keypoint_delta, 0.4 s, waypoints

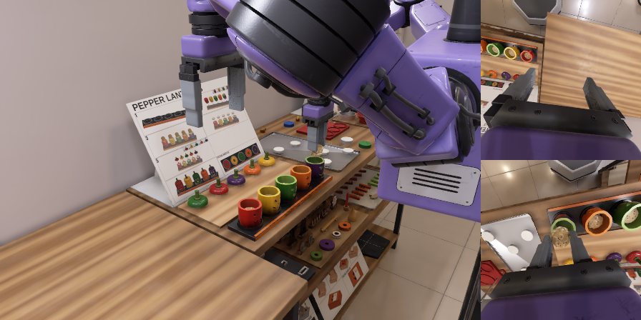R 214 423 1025, 1 100 1, -63 1 -78, 36. L -43 188 611, 0 100 0, -62 0 -78, 94. Base. Camera 1341, -1 42 91, 100 2 0

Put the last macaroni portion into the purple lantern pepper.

R498500497495501494500500501 L501500500 B500500500
